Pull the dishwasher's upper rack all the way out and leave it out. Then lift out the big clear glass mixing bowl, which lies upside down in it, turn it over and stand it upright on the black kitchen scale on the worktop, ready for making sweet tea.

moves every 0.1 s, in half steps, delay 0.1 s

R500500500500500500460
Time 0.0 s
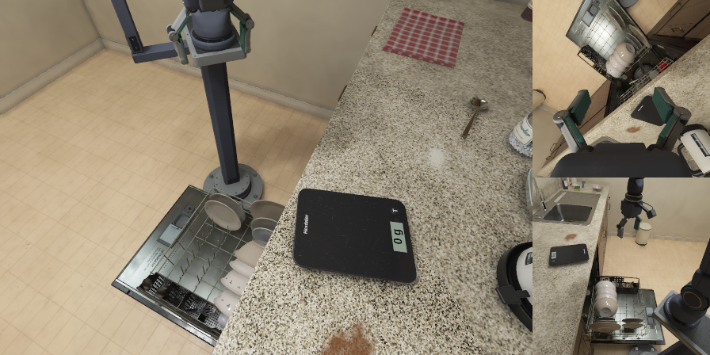C555 R479565362500600500594500534096e465491434

R505518494500502497460
R512544487503506494460
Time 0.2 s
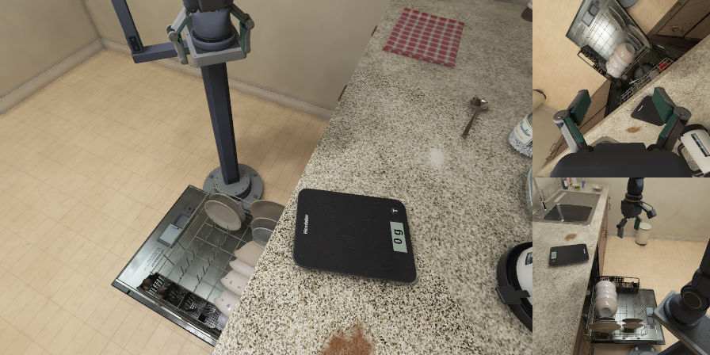C555 R479566362500600500594500533096e465491434

R522574479504510487500
R529598472505516480500
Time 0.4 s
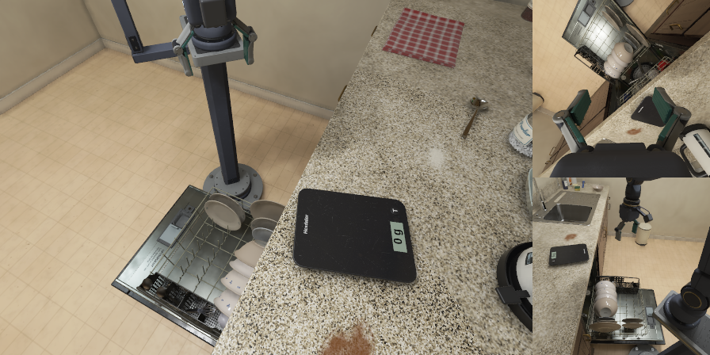C555 R480572360503600501595497531096e466492431

R534610466506520476500
R536616465505524472500
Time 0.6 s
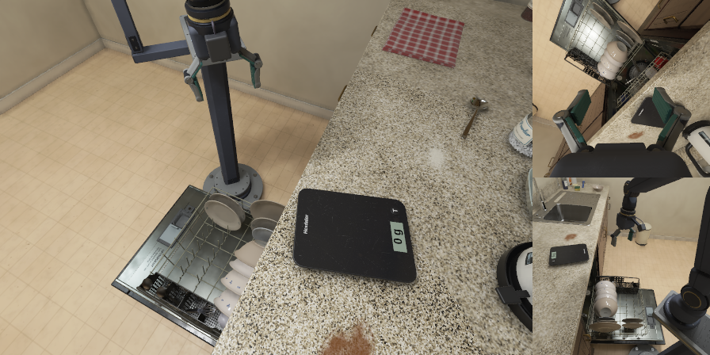C555 R484584357511599503596488524095e466494424

R536618465503528467460
R535618462501530463460
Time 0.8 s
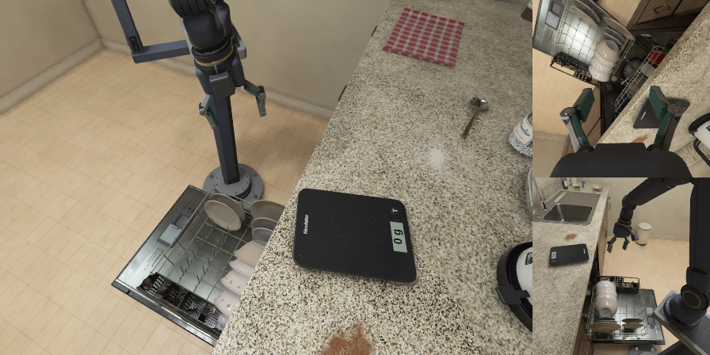C555 R488597353523597504596477515082e467498414

R535618462500530462460
R535618462499530460463
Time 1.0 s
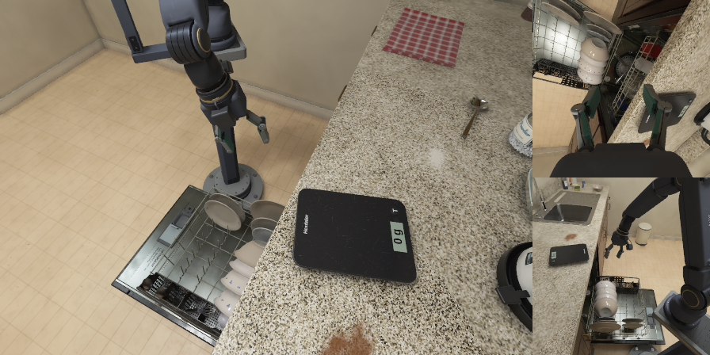C555 R492610349536593502593464504065e465504404

R538616462496532461500
R542614460494532462500
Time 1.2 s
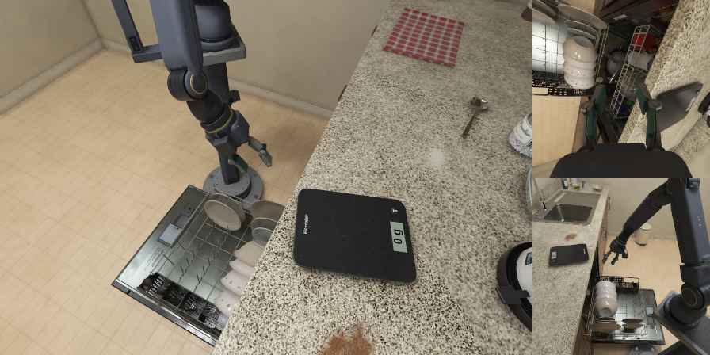C555 R496623345549587497587451493046e459512394

R549610459493530463500
R555608458490528466500
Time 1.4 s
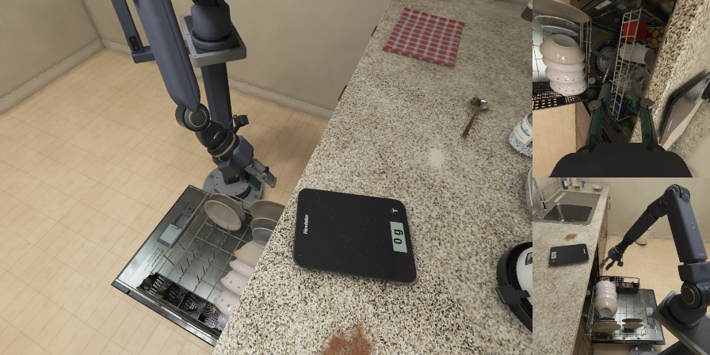C555 R501636341560579489578439485032e451524385

R559602457488528469500
R565592457488526472500
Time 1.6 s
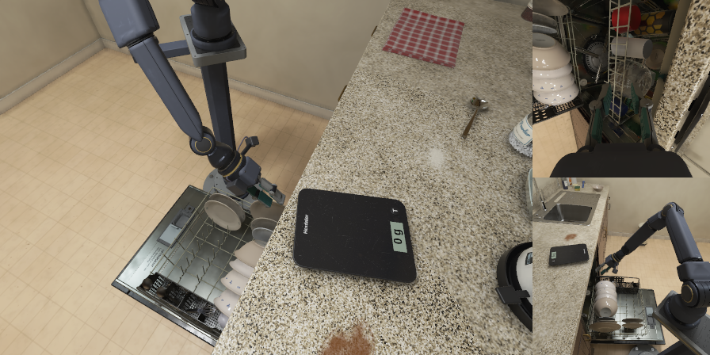C555 R508648336568571481568430480032e440541378

R568586456489520476500
R571582456492516482500
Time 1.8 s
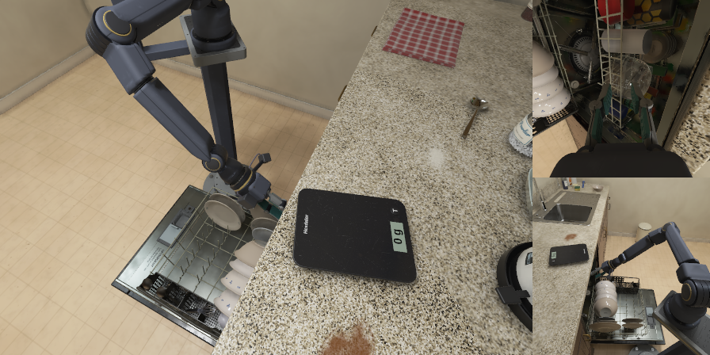C555 R515658332572563472559422477032e429564376

R564572461494512489500
R553556470
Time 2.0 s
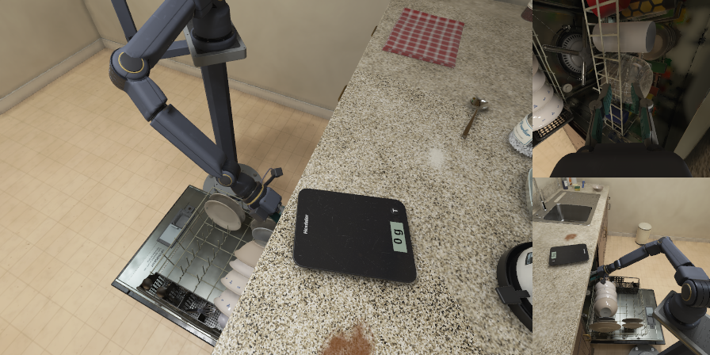C555 R523667328574558467553419475032e430583377

R535534480
R515514492
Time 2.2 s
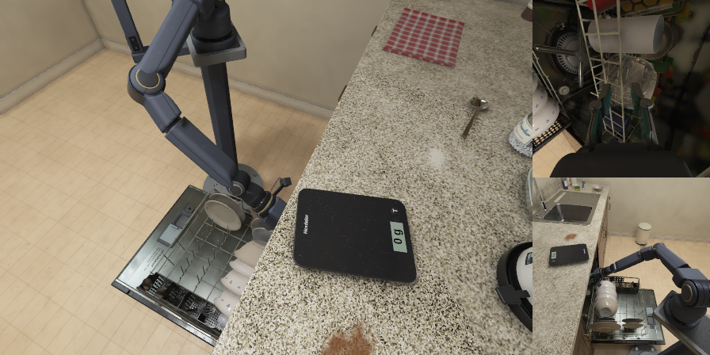C555 R528672325574557466552418476032e436592377

hold
hold
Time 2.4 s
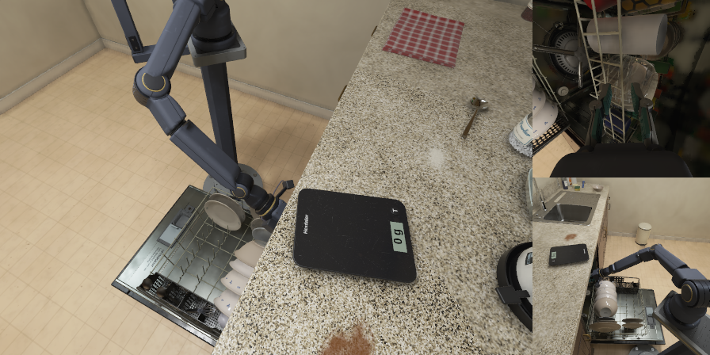C555 R529673324574557465552418476032e438593376

R517512491
R532524483
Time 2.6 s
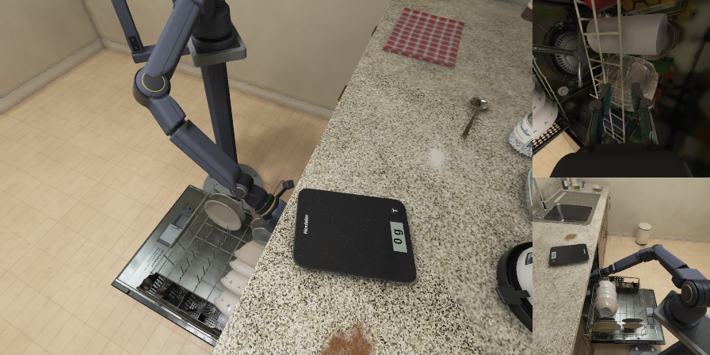C555 R529673324574557465552418476032e438594376

R543530480e572506485
R542532479
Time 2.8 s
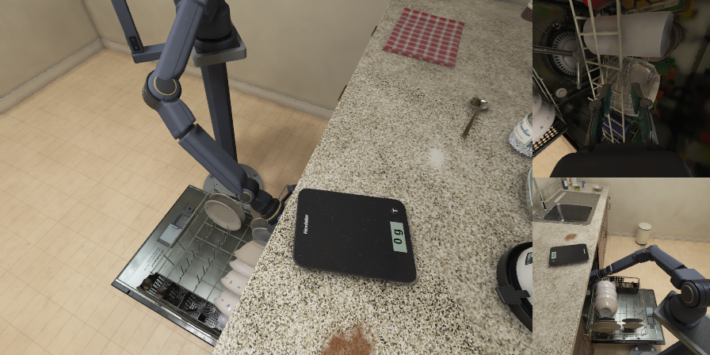C555 R534676322574557465552418476032e444595375

R536526482
R525518488
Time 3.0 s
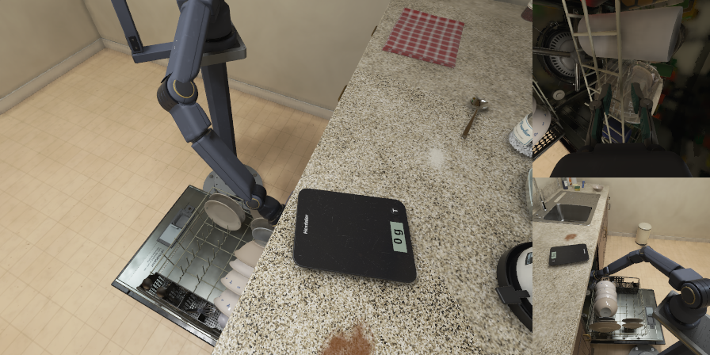C555 R538680320574557466552418476032e452595374

R512508492
hold
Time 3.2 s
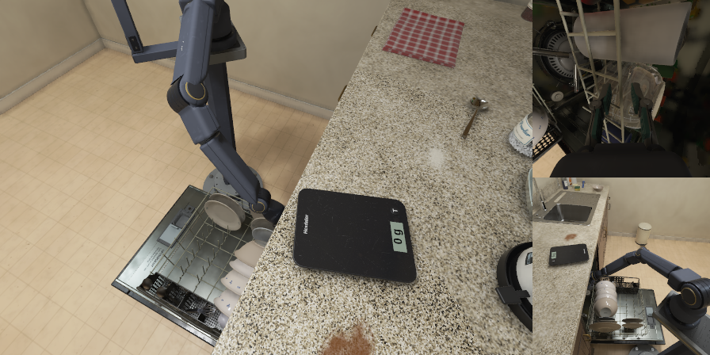C555 R541681319574557465552418476032e458596373

hold
R499502501500500500468
hold
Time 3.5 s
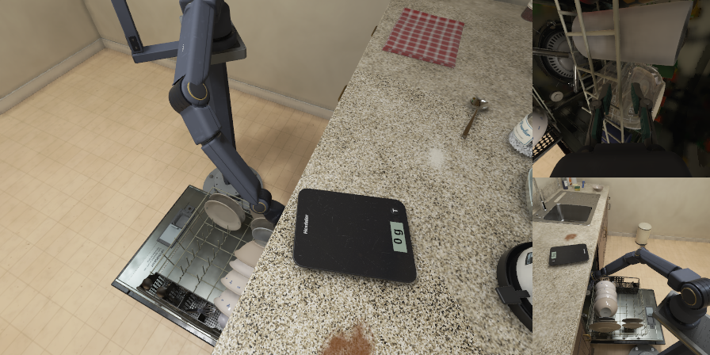C555 R541681319574557465552418476032e459596373

R500500500
hold
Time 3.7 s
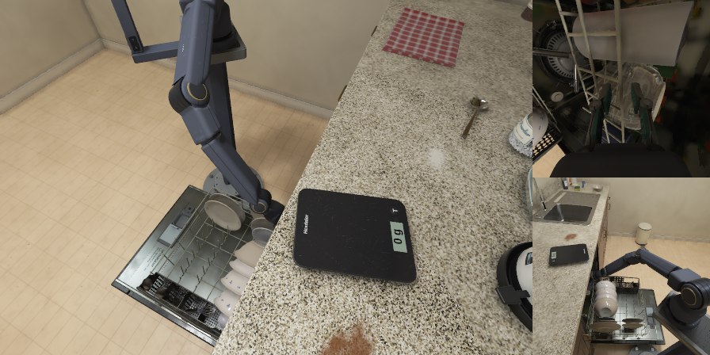C555 R541682319574557465552418476032e459596373

hold
hold
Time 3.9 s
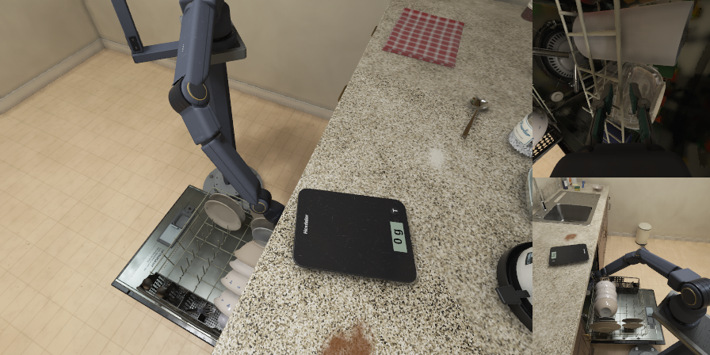C555 R541681319574557465552418476023e459596373

hold
hold
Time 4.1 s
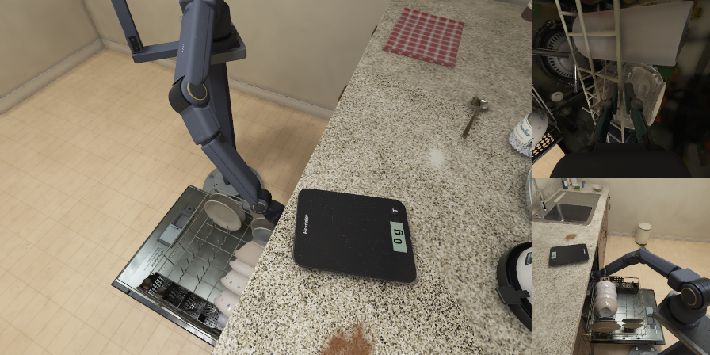C555 R541681319574557465552418476007e459596373

hold
hold
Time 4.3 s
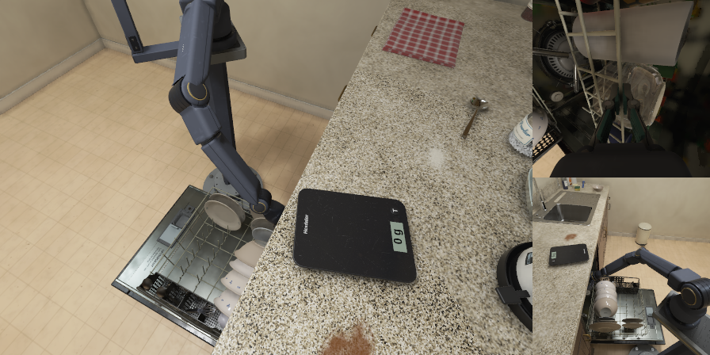C555 R541681319574557465552418476003e459596373

hold
hold
R494500503
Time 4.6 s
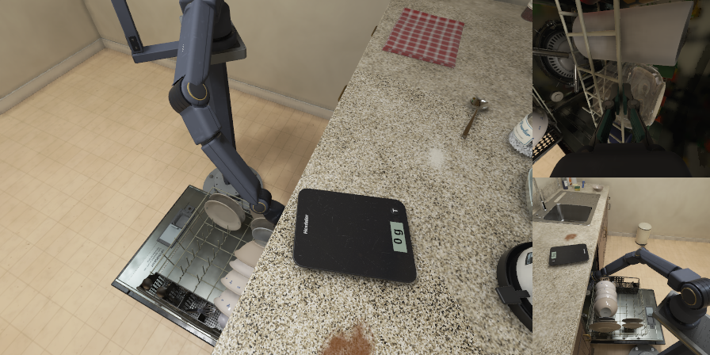C555 R541681319574557465552418476003e459596373

R482500508500500503500
R468500514
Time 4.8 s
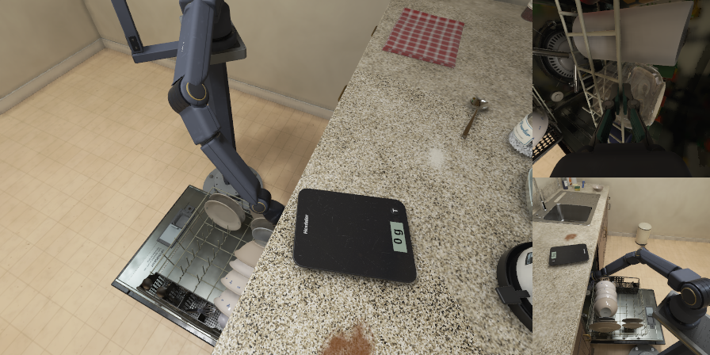C555 R540681319574557465552418476003e458596374

R457500520500500503500
R447500525502500504500
